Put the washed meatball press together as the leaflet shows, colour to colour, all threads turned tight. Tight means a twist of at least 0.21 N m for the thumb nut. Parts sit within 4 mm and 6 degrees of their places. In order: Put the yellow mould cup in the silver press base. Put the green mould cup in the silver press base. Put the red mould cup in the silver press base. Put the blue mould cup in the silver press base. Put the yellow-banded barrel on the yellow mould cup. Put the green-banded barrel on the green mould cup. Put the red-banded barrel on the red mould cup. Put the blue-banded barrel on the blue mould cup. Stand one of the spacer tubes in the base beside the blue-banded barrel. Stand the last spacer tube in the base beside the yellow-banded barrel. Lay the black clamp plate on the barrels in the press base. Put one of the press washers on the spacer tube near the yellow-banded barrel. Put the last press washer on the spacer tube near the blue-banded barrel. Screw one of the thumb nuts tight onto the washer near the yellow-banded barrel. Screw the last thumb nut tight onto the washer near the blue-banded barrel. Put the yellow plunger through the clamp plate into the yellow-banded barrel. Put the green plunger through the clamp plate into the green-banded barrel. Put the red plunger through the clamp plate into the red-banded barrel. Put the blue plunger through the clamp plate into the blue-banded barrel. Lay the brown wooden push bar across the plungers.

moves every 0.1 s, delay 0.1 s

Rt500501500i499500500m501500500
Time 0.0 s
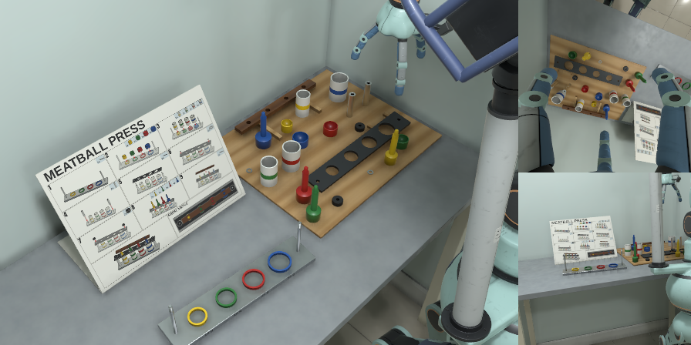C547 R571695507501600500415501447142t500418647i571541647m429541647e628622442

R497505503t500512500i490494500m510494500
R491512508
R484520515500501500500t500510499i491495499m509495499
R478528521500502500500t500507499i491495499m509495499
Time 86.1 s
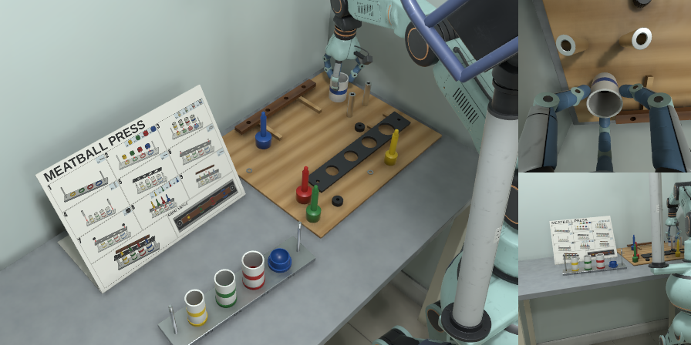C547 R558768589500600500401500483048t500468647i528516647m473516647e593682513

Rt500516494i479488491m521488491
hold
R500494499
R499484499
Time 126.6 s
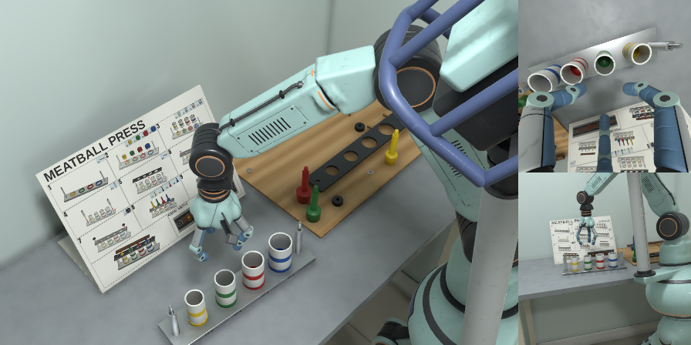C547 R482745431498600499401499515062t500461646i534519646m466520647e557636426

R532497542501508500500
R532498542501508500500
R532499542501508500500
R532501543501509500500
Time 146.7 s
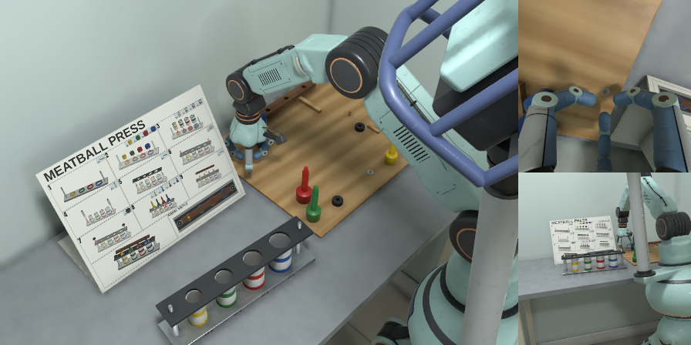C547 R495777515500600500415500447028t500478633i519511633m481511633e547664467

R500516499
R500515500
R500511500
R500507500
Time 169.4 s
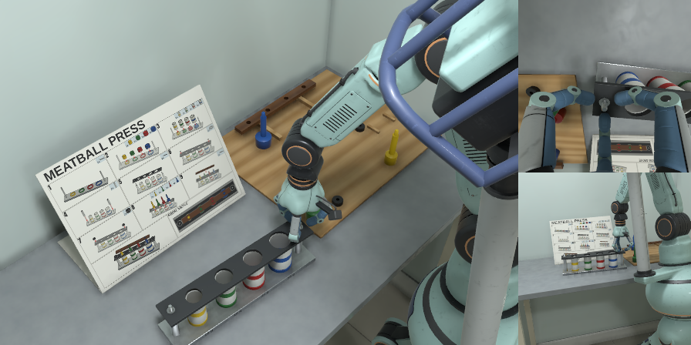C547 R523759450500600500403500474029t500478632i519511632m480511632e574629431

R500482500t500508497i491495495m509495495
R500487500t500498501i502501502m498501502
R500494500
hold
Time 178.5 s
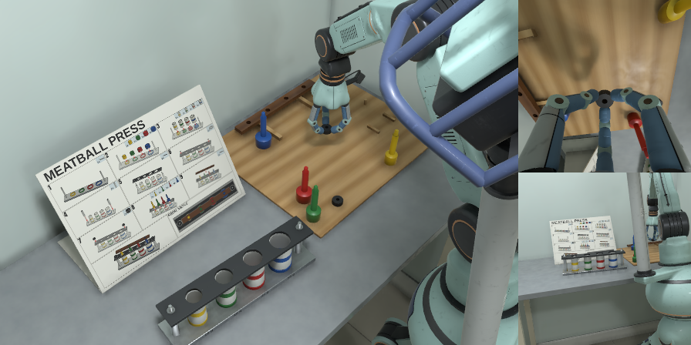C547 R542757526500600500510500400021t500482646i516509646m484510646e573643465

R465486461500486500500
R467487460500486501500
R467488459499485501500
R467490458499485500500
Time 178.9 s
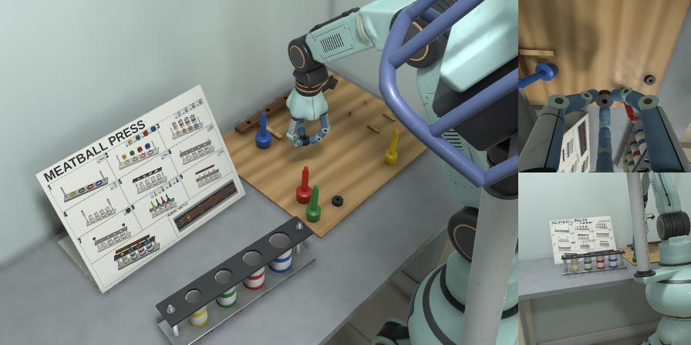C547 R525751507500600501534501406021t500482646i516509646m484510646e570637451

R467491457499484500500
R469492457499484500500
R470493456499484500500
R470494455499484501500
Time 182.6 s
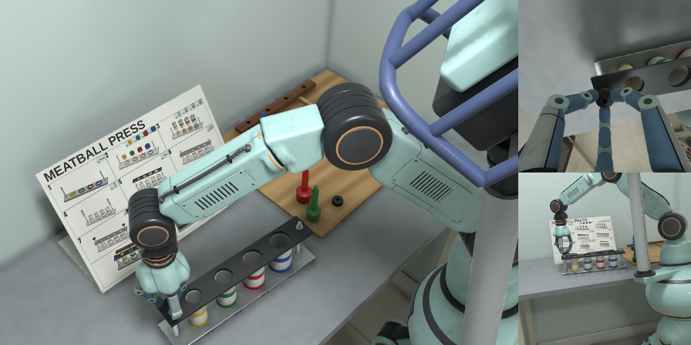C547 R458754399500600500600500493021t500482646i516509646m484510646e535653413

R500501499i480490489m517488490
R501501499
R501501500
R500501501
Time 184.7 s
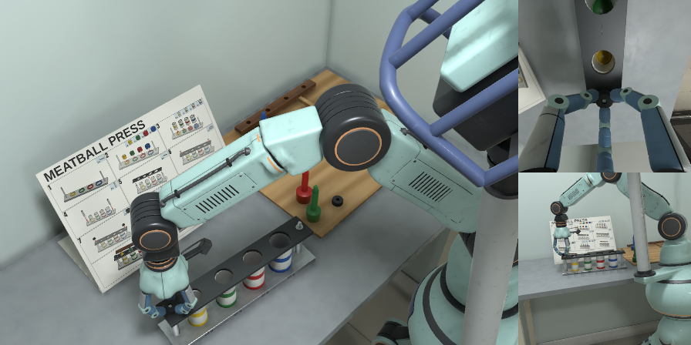C547 R458756399500600500503500400021t500481646i516509646m483510646e535654413

R501502499500556499500
R501502499500556500500
R500501499500557500500
R500501499500557499500
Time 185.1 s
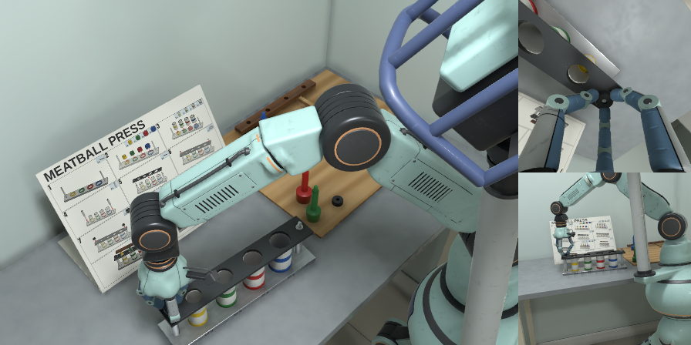C547 R458756399499600500428500431021t500482646i516509646m483510646e535654413

R500502499500556499500m517488490
R500502499500555500500
R500501499500556500500
R500501499499556500500
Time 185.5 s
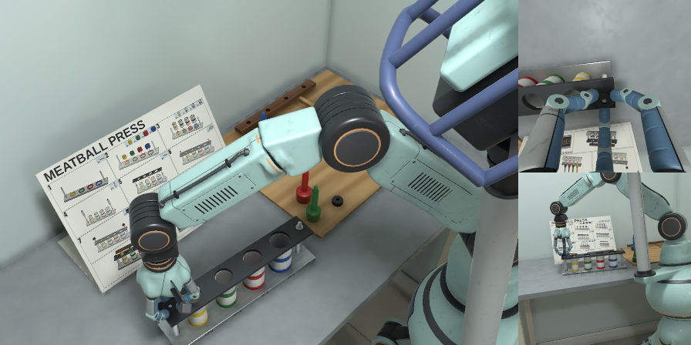C547 R458756399500600500400500508021t500482646i516509646m483510646e535654413

R500502499499556500500
R500501499500556500500
R500501499500555499500
R500502500500555499500
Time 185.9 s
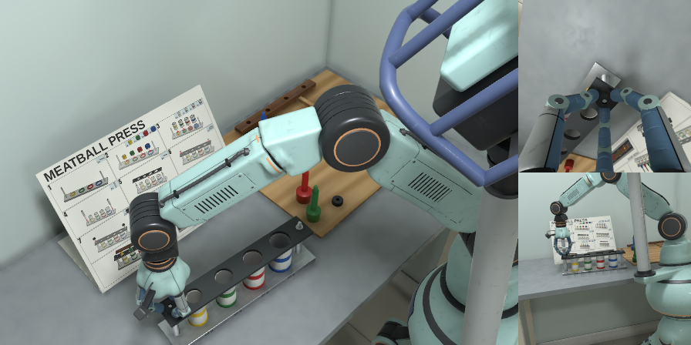C547 R458756399500600500448500585021t500482646i516509646m483510646e534655413

R500501500500555500500
R500501500500556500500
R500502500500555500500i481491490
R500501500500556500500
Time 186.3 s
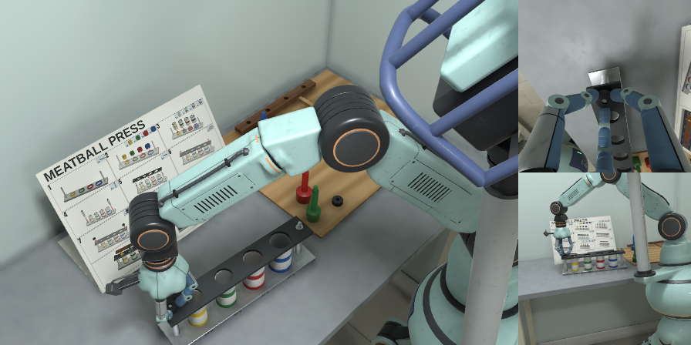C547 R458756399500600500528500596021t500482646i516509646m483510646e534655413

R500501500500555500500
R500501500500555500500
R500501500500552499500
R500501500500532499500
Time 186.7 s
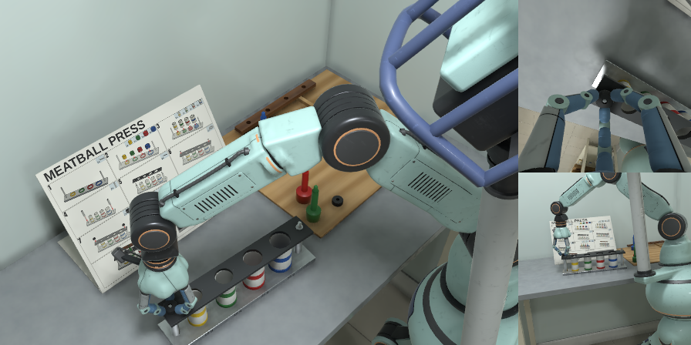C547 R458756399500600500589500546021t500482646i516510646m483510646e534654413

R500501500500512500500
hold
hold
R500501499500498500500t500511495i485492492m513491493
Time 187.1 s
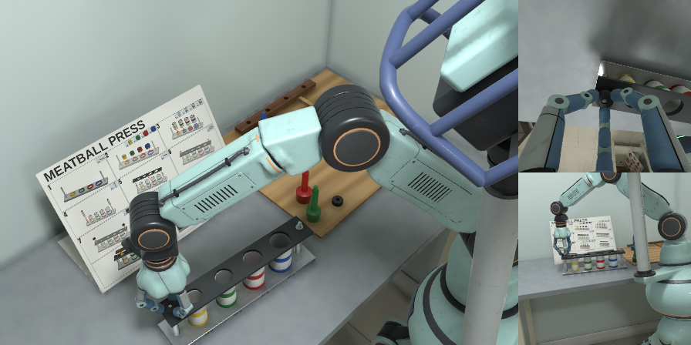C547 R458756399500600500593500536021t500482646i516510646m483510646e535654413

R500501500500494500500t500504498i495497498m505497498
R500501500500475500500t500499500i501500500m499501500
R500502500500455500500t500497500i503501500m498502500
R500502500500445500500t500495500i504502500m496503500
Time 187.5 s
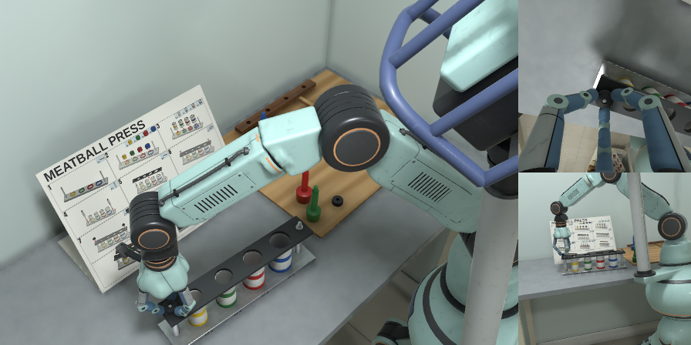C547 R458756399500600500575500566026t500479646i517511646m481510646e534654413

R500501500500443500500t500494500i506503500m495503500
R500500500500443501500m497502500
R500500500500445501500i503501500
R500500500500444500500
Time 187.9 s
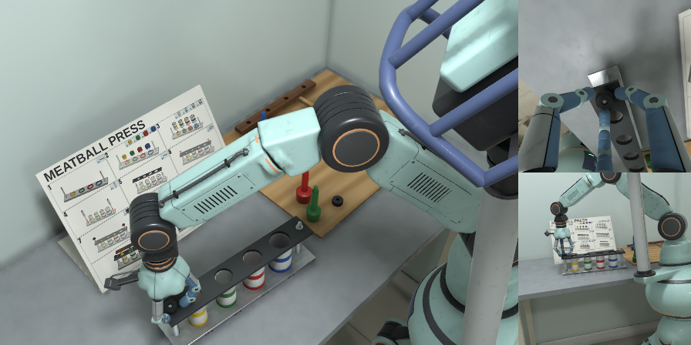C547 R458757399500600500499500600036t500474646i523513646m478513646e534654413

R500500500500444500500
R500500500500444500500
R500500501500444500500
R500500500500444500500
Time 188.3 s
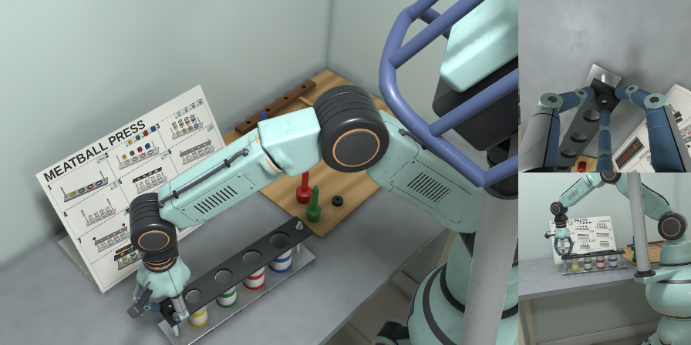C547 R458757400500600500432500574037t500474646i523513646m478513646e534655413

R500500500500445500500
R500500500500443500500
R500500500500444500500
R500500500500444500500
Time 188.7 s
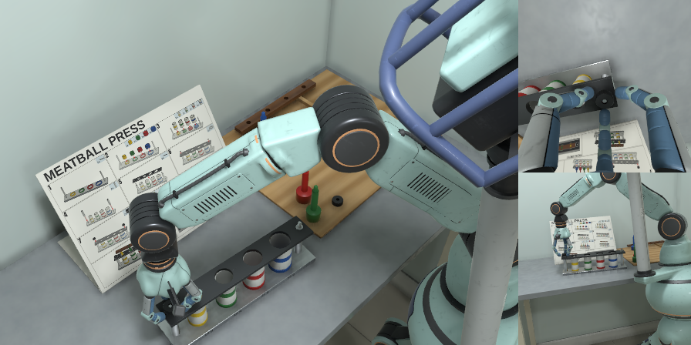C547 R458757400500600500401500488037t500474646i523513646m478513646e534655413

R500500500500445500500
R500500500500445500500
R500500500500444500500
R500500500500444500500
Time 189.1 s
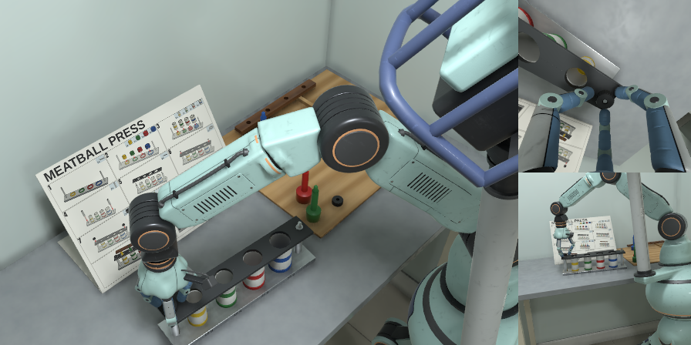C547 R458757400500600500434500425037t500474646i523513646m478513646e534655413

R500500500500443501500
R500500500500445501500
R501500500500444500500
R500500500500444500500
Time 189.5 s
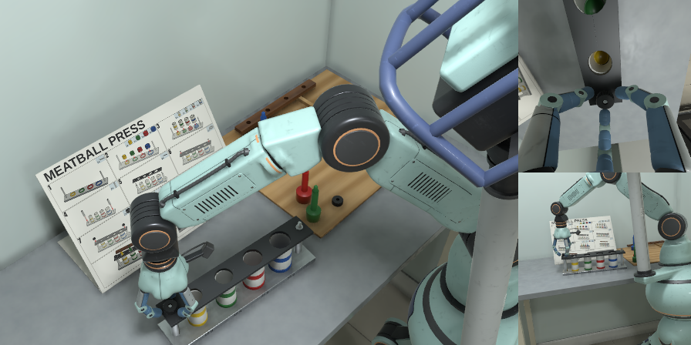C547 R458757400500600500523500403037t500474646i523513646m478513646e534654413

R500500500500444500500
R500500500500445500500
R500500500500444500500
R500500500500444501500
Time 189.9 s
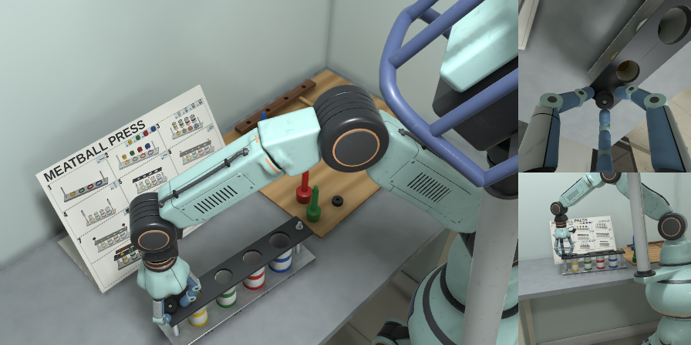C547 R458757400500600500587500451037t500474646i523513646m478513646e534655413

R500500500500447501500
R500500500500467500500
hold
R500500500
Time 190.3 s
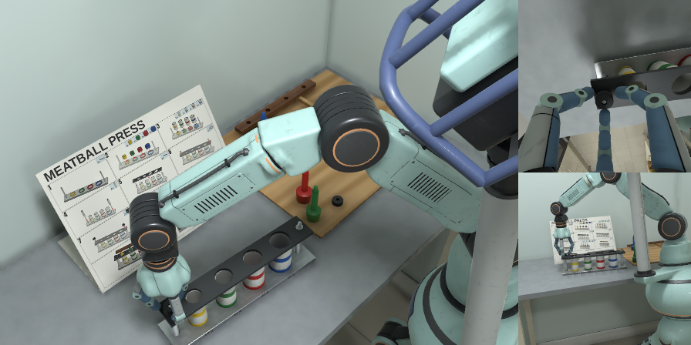C547 R458757400500600500600500500037t500474646i523513646m478513646e534655413

R500500500500500500500
hold
Rt500505500i496498500m503498500
Rt500509500
R500500500500501500500t500504500
Rt500504500i496498500m503498500
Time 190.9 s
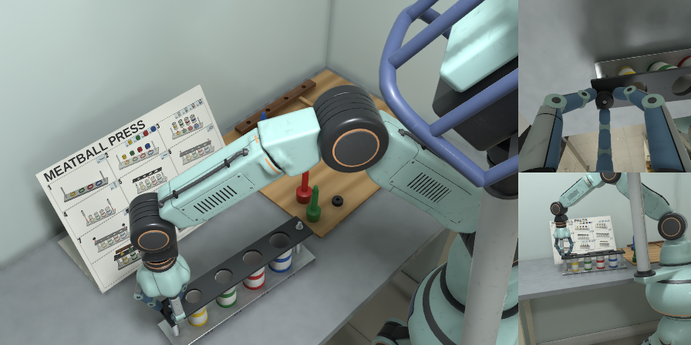C547 R458757400500600500600500500029t500479646i520511646m480512646e534655413

R500500500500502500500t500499500m503498500
R501500500500507500500i496498500
R501500500500515500500t500501500i499500500m500499500
R500500500500532500500t500506498i494497497m506497497
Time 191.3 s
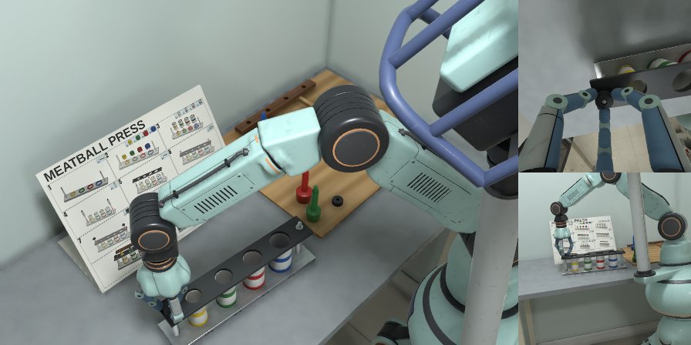C547 R458757400500600500600500491025t500479647i517510647m482511646e534655413

R499500500500549500500t500511496i489494495m511494495
R500500500500558500500t500513494i486492492m514491492
R500500500500559500500i485492491m514490492
R500499500500560499500i485492492
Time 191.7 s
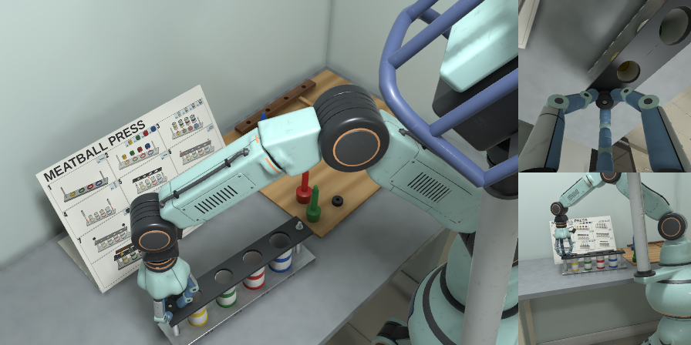C547 R458757400500600500569500427022t500481646i516509646m483511646e535654413

R500499500500560499500
R500499500500560500500
R500499500500559500500
R499499500500559500500
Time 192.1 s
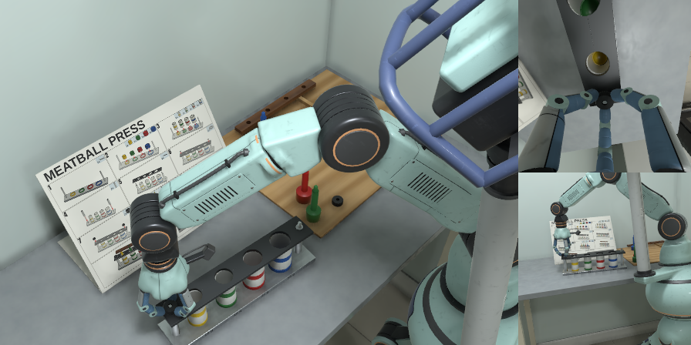C547 R458757399500600500476500403022t500481646i516509646m483510645e534654413

R499499500500559500500
R500499501500560500500
R500499501500559500500
R500499501500560500500
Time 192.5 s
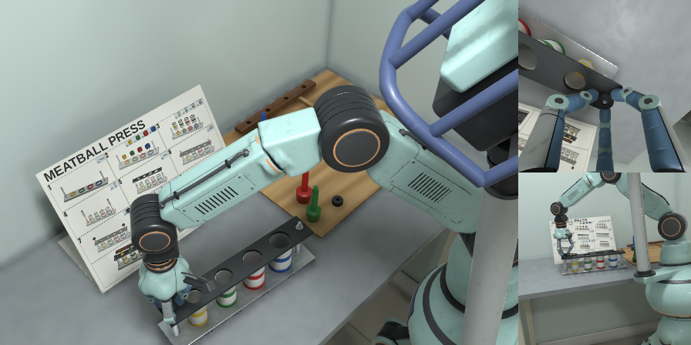C547 R458757399500600500409500458022t500481646i516509646m484511645e534654413

R500499501499559500500
R500499501499560500500
R500499501500559500500
R500499501500559499500
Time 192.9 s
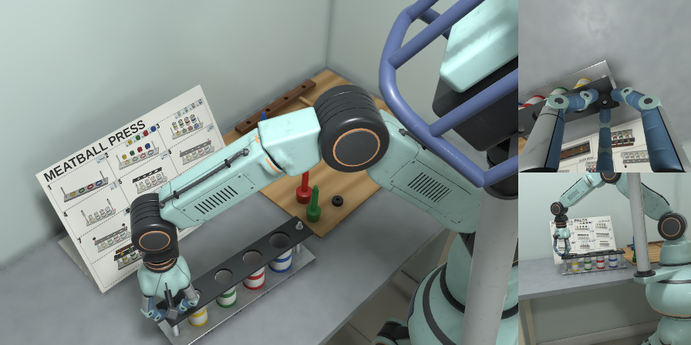C547 R458757399500600500410500544022t500481646i517509646m484510645e534654413

R500499501500560499500
R500500501500559500500
R500500501500558500500t500512494i485493492m512491493
R501499501500560500500
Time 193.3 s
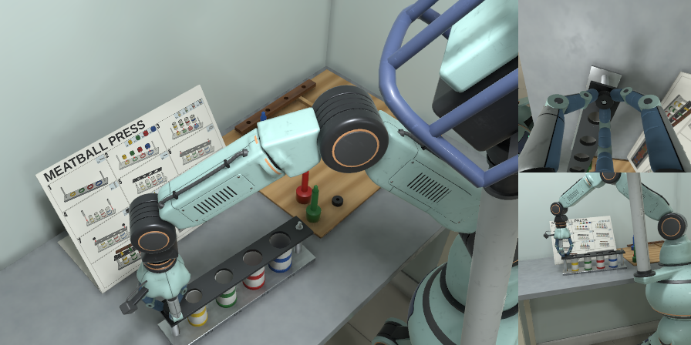C547 R458757399500600500477500597022t500481646i516509646m484510645e534655413

R501499501500560500500
R500499500500559500500
R500499500500558499500
R500499500500559499500
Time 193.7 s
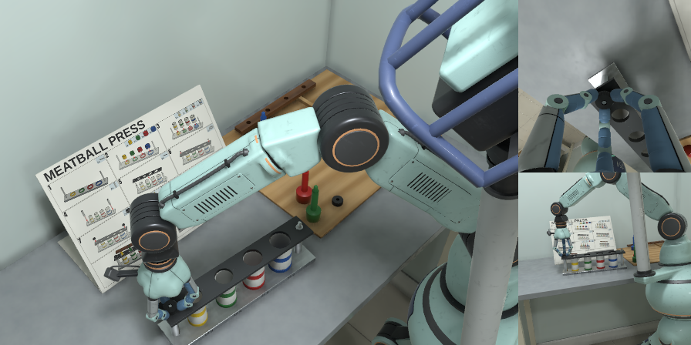C547 R458757400500600500562500579022t500481646i516509646m483510645e534655413

R501499500500555500500
R501499500500534500500
R500499500500512500500
hold
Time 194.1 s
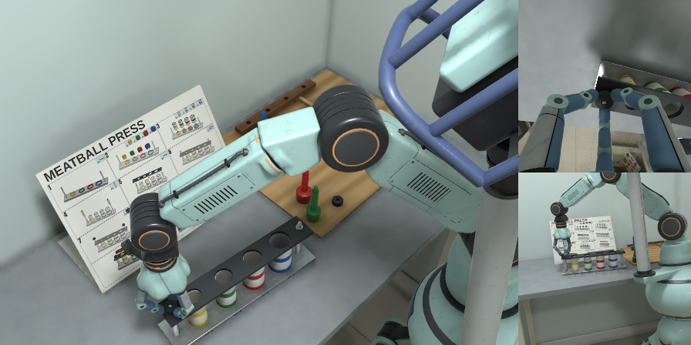C547 R458757400500600500593500537022t500481646i516509646m483510645e534655413

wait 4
R501498500
hold
hold
R500498500500499500500t500509496i489494495m510494495
R500498500500494500500t500503499i496498499m504498499
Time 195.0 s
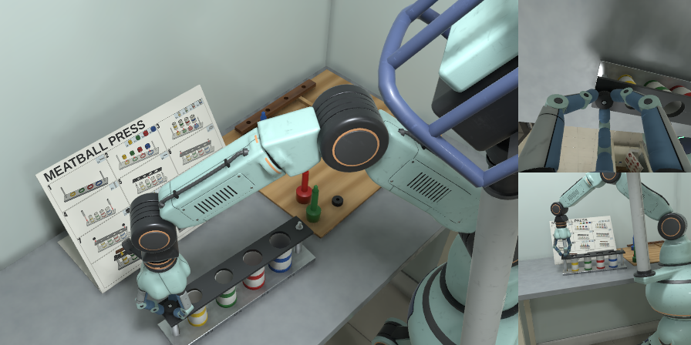C547 R458757400500600500593500537022t500481646i516509646m483510645e534655413

R501498500500475500500t500499500i501500500m499500500
R501499500500456500500t500497500i503501500m498502500
R501499500500446500500t500496499i504502499m497503499
R500500500500443500500t500497500
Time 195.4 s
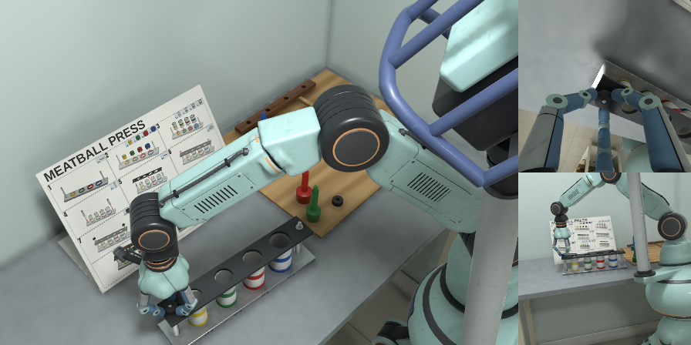C547 R458757400500600500575500566026t500479646i517511646m481510646e534654413

R500500500500444501500t500498500i502501500m499501500
R500501500500444501500t500498501i503501501m499501501
R500500500500443500500m498501501
R500500500500444500500
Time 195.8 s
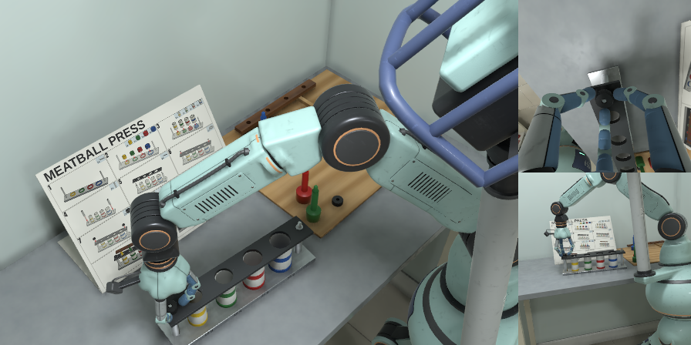C547 R458757400500600500490500599033t500475646i521512646m479513646e535654413

R500500501500444500500t500499500i502501500
R500500501500444500500
R500500500500444500500
R500500500500444500500
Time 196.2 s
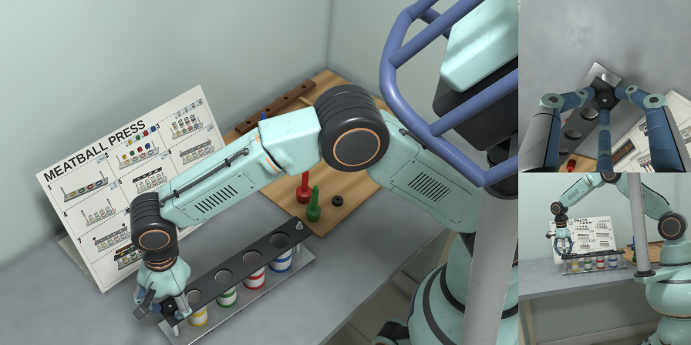C547 R458757400500600500425500566036t500474647i523513646m478513646e535654413

R500500500500443500500
R500500500500444500500
R500500500500444500500
R500500500500444500500
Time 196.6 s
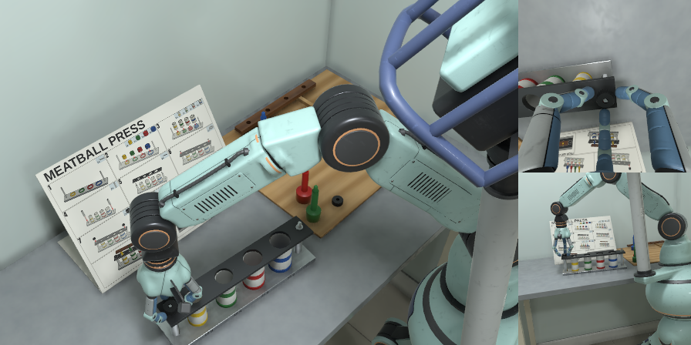C547 R458757400500600500402500478036t500474647i523513646m478513646e534654413

R500500500500444500500
R500500500500444500500
R500500500500444501500
R500500500500444501500
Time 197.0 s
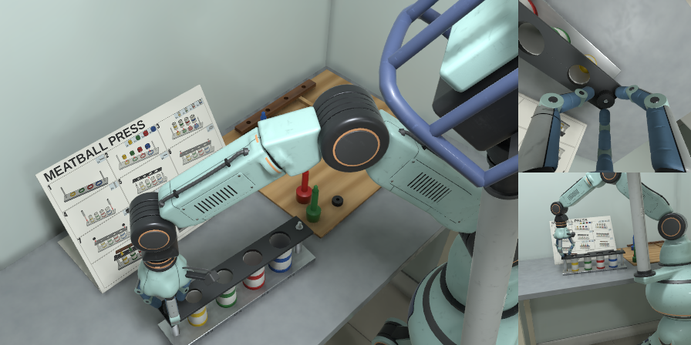C547 R458757400500600500451500413036t500474647i523513646m478513646e535654413

R500500500500445500500
R500500500500444500500
R500500500500445500500
R500500500500444500500
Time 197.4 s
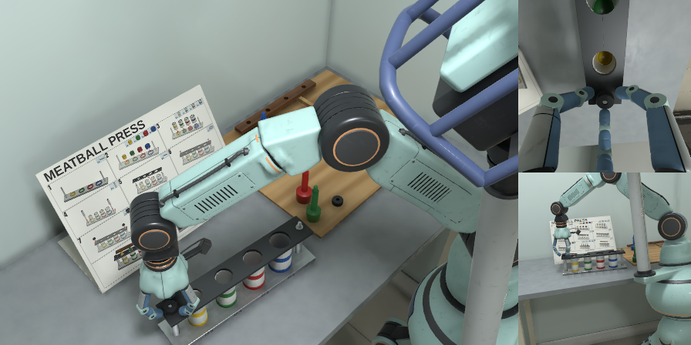C547 R458757400500600500533500406036t500474647i523513646m478513646e534654413

R500500500500444501500
R500500500500444501500
R500500500500444500500
R500500500500449500500
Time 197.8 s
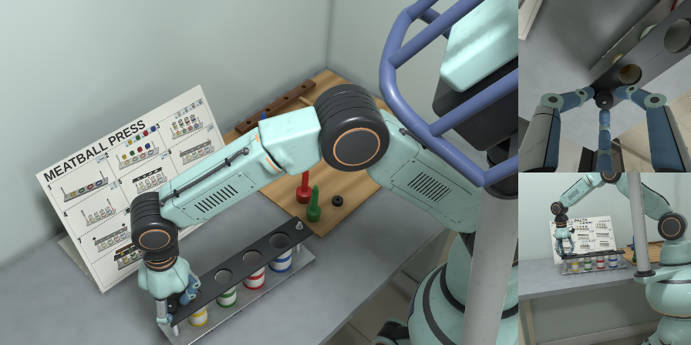C547 R458757400500600500592500462036t500474647i523513646m478513646e534655413

R500500500500468500500
R500500500500488500500
hold
hold
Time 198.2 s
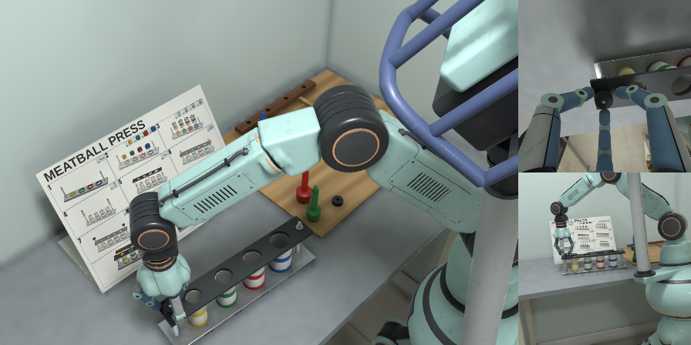C547 R458757400501600500600499500036t500474647i523513646m478513646e534655413

hold
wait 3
R500501500
hold
hold
